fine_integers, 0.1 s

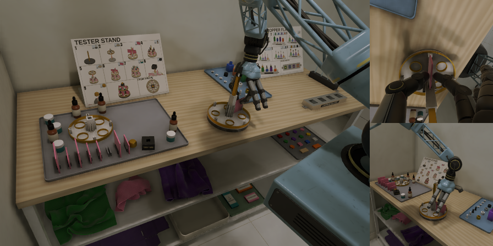R 648 -261 97, -13 17 -98, -99 -8 11, 8, tips 0 -17 175, 30 116 164, 0 14 178, -30 116 164. Camera 40 601 684, 60 -53 -60, -60 -79 10
64779,-26133,9745,-22596,21027,3226,768,0,-1686,17544,3034,11623,16378,0,1413,17765,-3034,11621,16380

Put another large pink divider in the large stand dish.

64780,-26134,9745,-22595,21026,3224,809,0,-1665,17545,3034,12342,15782,0,1410,17798,-3034,12339,15785
